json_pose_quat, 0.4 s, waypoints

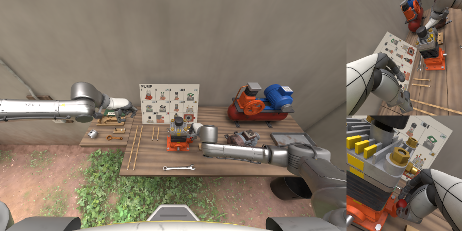R 560 -117 93, 0 14 -99, 100 0 0, 17, tips 16 32 134, 26 65 135, 7 65 135, -11 47 60. L 549 235 278, 0 0 -100, -61 79 0, 13, tips 16 -30 122, 18 -72 123, 7 -47 80, -11 -43 71. Base. Head 0 49. Camera 133 1 782, 66 0 -75, 0 -100 0
{"right": {"position": [0.560, -0.117, 0.093], "rotation": [0.050, -0.705, -0.706, -0.053], "gripper": 0.017, "thumb": [0.016, 0.032, 0.134], "index": [0.026, 0.065, 0.135], "middle": [0.007, 0.065, 0.135], "ring": [-0.011, 0.047, 0.060]}, "left": {"position": [0.549, 0.235, 0.278], "rotation": [0.002, -0.325, 0.946, 0.000], "gripper": 0.013, "thumb": [0.016, -0.030, 0.122], "index": [0.018, -0.072, 0.123], "middle": [0.007, -0.047, 0.080], "ring": [-0.011, -0.043, 0.071]}, "base": [0.000, 0.000, 0.000], "head": [0.001, 0.850]}

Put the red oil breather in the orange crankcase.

{"right": {"position": [0.559, -0.118, 0.100], "rotation": [0.050, -0.705, -0.705, -0.052], "gripper": 0.022, "thumb": [0.015, 0.029, 0.134], "index": [0.026, 0.069, 0.135], "middle": [0.007, 0.069, 0.135], "ring": [-0.011, 0.046, 0.060]}, "left": {"gripper": 0.014, "thumb": [0.016, -0.029, 0.122], "index": [0.017, -0.072, 0.123], "middle": [0.006, -0.048, 0.080], "ring": [-0.011, -0.043, 0.072]}}
